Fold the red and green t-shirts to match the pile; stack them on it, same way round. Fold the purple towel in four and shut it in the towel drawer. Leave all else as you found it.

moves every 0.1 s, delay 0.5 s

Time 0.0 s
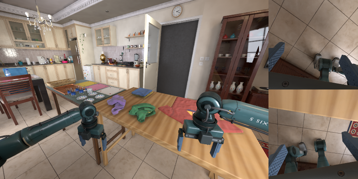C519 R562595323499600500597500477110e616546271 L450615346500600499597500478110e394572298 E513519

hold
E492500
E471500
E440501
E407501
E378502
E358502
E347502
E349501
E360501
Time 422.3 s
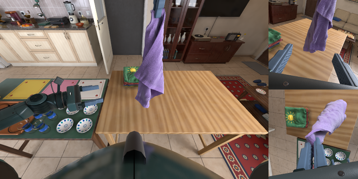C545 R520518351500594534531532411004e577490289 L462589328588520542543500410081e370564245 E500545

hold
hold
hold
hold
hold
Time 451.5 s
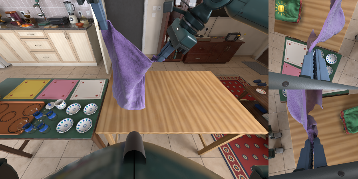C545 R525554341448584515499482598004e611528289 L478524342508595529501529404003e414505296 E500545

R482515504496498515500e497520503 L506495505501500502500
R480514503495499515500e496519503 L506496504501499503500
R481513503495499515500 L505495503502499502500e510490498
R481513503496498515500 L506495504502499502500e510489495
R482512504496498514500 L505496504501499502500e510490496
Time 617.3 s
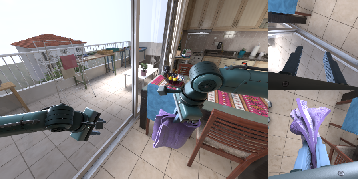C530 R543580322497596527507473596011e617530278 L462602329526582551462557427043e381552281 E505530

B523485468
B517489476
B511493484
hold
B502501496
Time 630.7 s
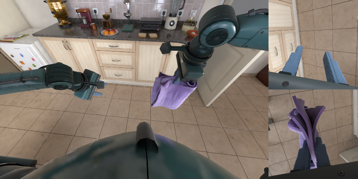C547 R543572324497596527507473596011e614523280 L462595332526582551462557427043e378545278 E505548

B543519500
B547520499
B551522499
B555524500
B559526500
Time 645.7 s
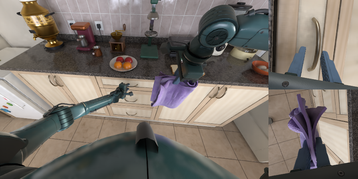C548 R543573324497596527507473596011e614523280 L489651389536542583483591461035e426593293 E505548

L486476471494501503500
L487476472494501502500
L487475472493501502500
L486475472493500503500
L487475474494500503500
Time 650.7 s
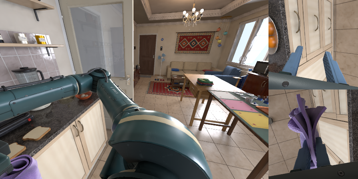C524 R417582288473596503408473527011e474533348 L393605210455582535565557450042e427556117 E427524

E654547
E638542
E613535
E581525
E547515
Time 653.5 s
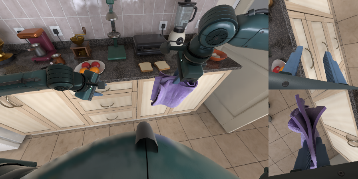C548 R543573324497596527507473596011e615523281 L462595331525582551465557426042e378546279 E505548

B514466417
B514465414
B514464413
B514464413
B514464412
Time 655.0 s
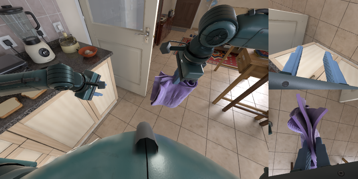C548 R543573324497596527507473596011e614523281 L462595331525582551464557426042e378546278 E505548

B510478445
B509479449
B508482455
B507484461
B506487468
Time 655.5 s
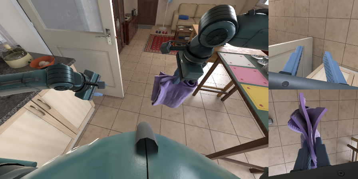C548 R543573324497596527507473596011e614523280 L462595331525582551464557426042e377546278 E505548

B505489474
B504492480
B502495486
hold
B501500496
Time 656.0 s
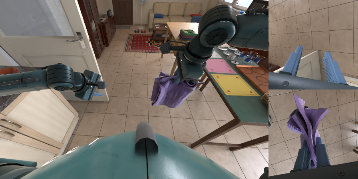C548 R543573324497596527507473596011e614523281 L462595331525582551464557426042e378546279 E505548

B503503493
B506506486
B510509478
B513511470
B515513464
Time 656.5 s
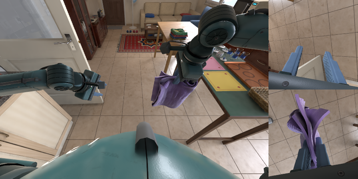C548 R543573324497596527507473596011e614523281 L462595331525582551465557426042e378546279 E505548

B518515458
B521518452
B523520446
B525522441
B528524435
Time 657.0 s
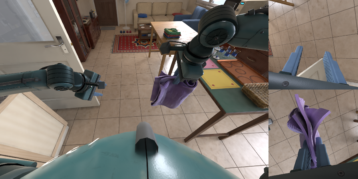C548 R543573324497596527507473596011e614523281 L462595331525582551465557426042e378546276 E505548

B530525431
B532526426
B533527423
B535529420
B536530418
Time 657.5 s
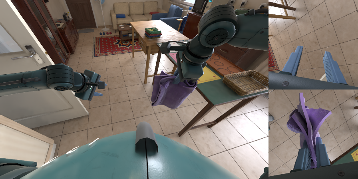C548 R543573324497596527507473596011e614523282 L462595331525582551465557426042e378546274 E505548

B538531415
B538531414
B538531413
B538530413
B538530414
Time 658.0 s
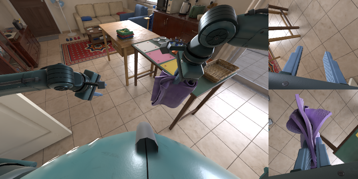C548 R543573324497596527507473596011e614523282 L462595331525582551465557426042e378546273 E505548

B538531414
B537530416
B535529419
B534528420
B532527425
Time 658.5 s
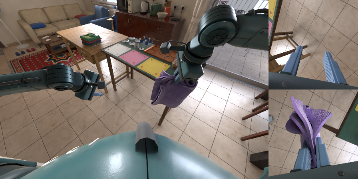C548 R543573324497596527507473596011e614523281 L462595331525582551465557426042e378546279 E505548

B531526428
B529525433
B527523437
B525521442
B522519448
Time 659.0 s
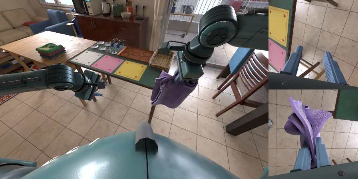C548 R543573324497596527507473596011e614523281 L462595331525582551465557426042e378546279 E505548

B520517455
B517515461
B514512467
B511510473
B508507481
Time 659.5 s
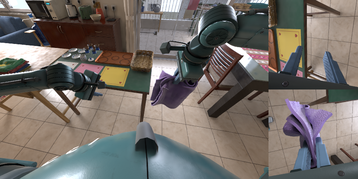C548 R543573324497596527507473596011e614523281 L462595331525582551465557426042e378546275 E505548

B505505488
hold
hold
hold
hold
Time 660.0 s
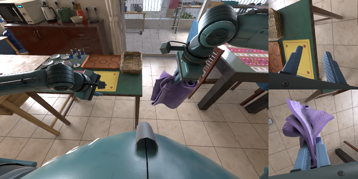C548 R543573324497596527507473596011e614523281 L462595331525582551465557426042e378546278 E505548

hold
hold
hold
hold
hold
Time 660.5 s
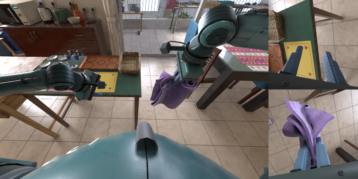C548 R543573324497596527507473596011e614523281 L462595331525582551465557426042e378546279 E505548

B500501500
B499503500
B499506500
B499508501
B499510501
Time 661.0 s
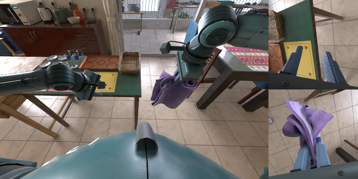C548 R543573324497596527507473596011e614523281 L462595331525582551465557426042e378546279 E505548

B499511501
B499513500
B499515500
B498517501
B498518501
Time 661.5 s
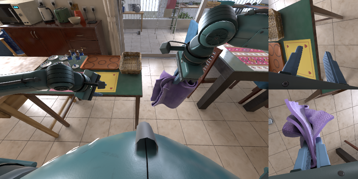C548 R543573324497596527507473596011e614523281 L462595331525582551465557426042e378546278 E505548

B498520501
B498522501
B497524501
B497525501
B497526501
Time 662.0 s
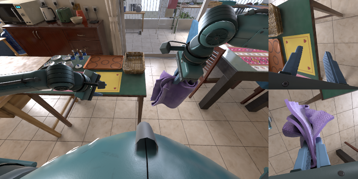C548 R543573324497596527507473596011e614523281 L462595331525582551465557426042e378546279 E505548

B497528501
B497530501
B497531502
B496532502
B496534502
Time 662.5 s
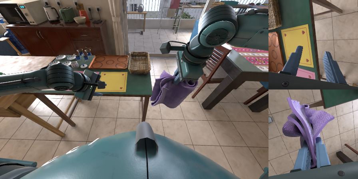C548 R543573324497596527507473596011e616523281 L462595331525582551465557426042e379546279 E505548

B496535501
B496536501
B496536502
B496537502
B496539502
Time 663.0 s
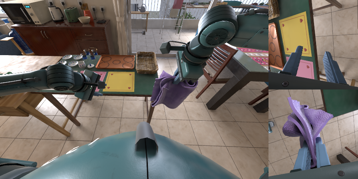C548 R543573324497596527507473596011e616523281 L462595331525582551464557426042e379546279 E505548

B496540501
B496540502
B496540502
B495541502
B495541502
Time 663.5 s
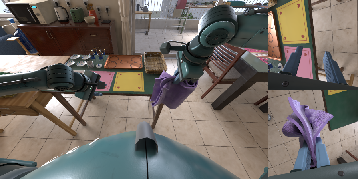C548 R543573324497596527507473596011e614523281 L462595331525582551465557426042e378546279 E505548

B495542502
B496542502
B496542502
B495542502
B495542502
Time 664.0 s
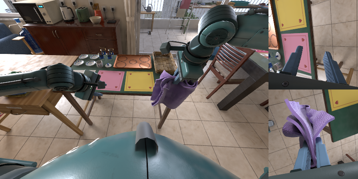C548 R543573324497596527507473596011e616523281 L462595331525582551465557426042e380546279 E505548

B495542501
B496541501
B496541502
B496541502
B495540502
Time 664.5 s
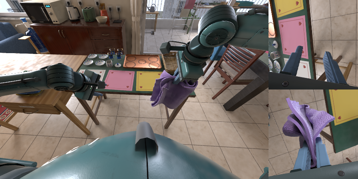C548 R543573324497596527507473596011e617523281 L462595331525582551465557426042e380546279 E505548

B495540502
B496539502
B496539502
B496537502
B496536501
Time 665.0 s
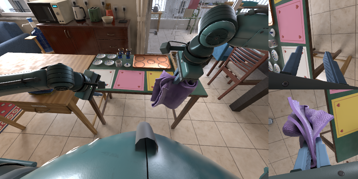C548 R543573324497596527507473596011e616523281 L462595331525582551465557426042e380546279 E505548

B496535501
B496535502
B496533502
B497532501
B497531501
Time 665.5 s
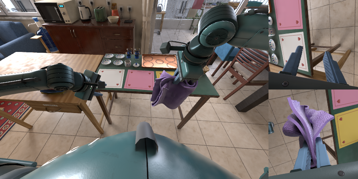C548 R543573324497596527507473596011e614523281 L462595331525582551465557426042e378546279 E505548

B497530501
B497528502
B497526501
B497525501
B497523501
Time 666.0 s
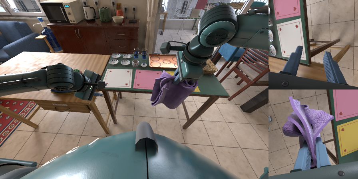C548 R543573324497596527507473596011e614523281 L462595331525582551465557426042e378546279 E505548

B498522501
B498520501
B498518501
B498516501
B499515501
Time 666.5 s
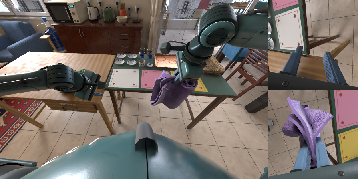C548 R543573324497596527507473596011e615523281 L462595331525582551465557426042e379546279 E505548

B499513500
B499511500
B499509500
B499507501
B499505501
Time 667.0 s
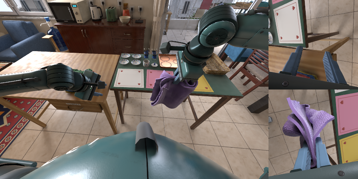C548 R543573324497596527507473596011e615523281 L462595331525582551465557426042e379546279 E505548

hold
B500501500
B500502500
B499505500
B497508500
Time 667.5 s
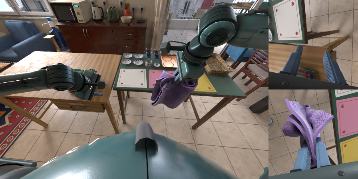C548 R543573324497596527507473596011e614523281 L462595331525582551465557426042e378546278 E505548

B496511500
B495513500
B494516500
B493519500
B492523500
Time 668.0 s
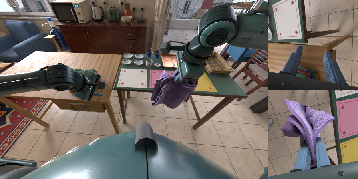C548 R543573324497596527507473596011e614523280 L462595331525582551465557426042e378546278 E505548

B491525500
B490527500
B490529500
B489531501
B488533501
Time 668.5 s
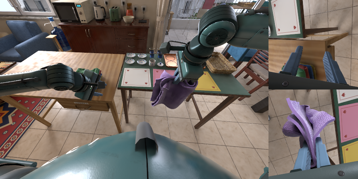C548 R543573324497596527507473596011e614523281 L462595331525582551465557426042e378546279 E505548

B487535500
B487537500
B487538500
B486539501
B486540501
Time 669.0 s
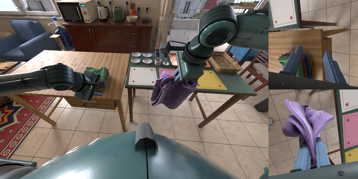C548 R543573324497596527507473596011e616523281 L462595331525582551465557426042e379546279 E505548

B486541500
B486541500
B485541500
B485540501
B486540501
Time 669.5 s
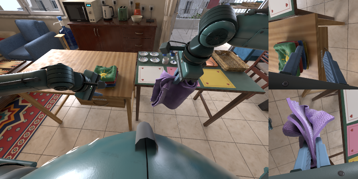C548 R543573324497596527507473596011e614523281 L462595331525582551465557426042e378546279 E505548

B486539500
B486538500
B487538500
B488536501
B488535501
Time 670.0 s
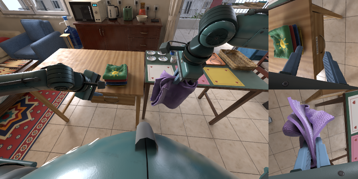C548 R543573324497596527507473596011e614523281 L462595331525582551465557426042e378546279 E505548

B488533500
B489531500
B489529500
B490526500
B491524500
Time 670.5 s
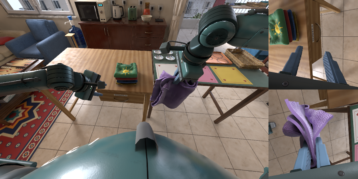C548 R543573324497596527507473596011e614523280 L462595331525582551465557426042e378546278 E505548

B493522501
B494519501
B494516500
B495513500
B496510500
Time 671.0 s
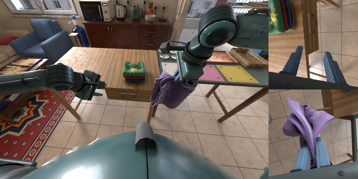C548 R543573324497596527507473596011e614523281 L462595331525582551465557426042e378546279 E505548

B498507500
B499504500
hold
hold
hold
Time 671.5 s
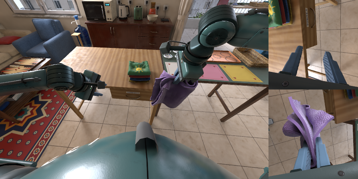C548 R543573324497596527507473596011e614523281 L462595331525582551465557426042e378546279 E505548

hold
hold
hold
hold
hold
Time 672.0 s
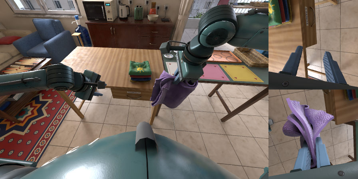C548 R543573324497596527507473596011e614523281 L462595331525582551465557426042e378546279 E505548

hold
hold
hold
hold
hold
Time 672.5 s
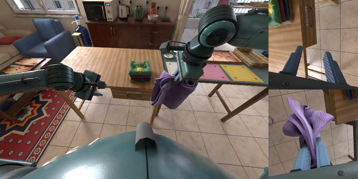C548 R543573324497596527507473596011e614523281 L462595331525582551465557426042e378546279 E505548

hold
hold
hold
hold
R500502500 L500502500
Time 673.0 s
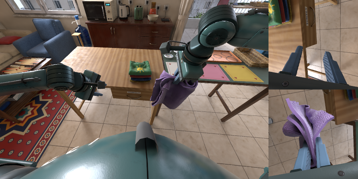C548 R543573324497596527507473596011e614523281 L462595331525582551465557426042e378546279 E505548

R500508500e500508500 L500508500e500508500
R500516500e500516500 L500516500e500517500
R500523500e500522500 L500523500e500522500
R500526500e500524500 L500527500e500523500
R500526500e500524500 L500526500e500524500
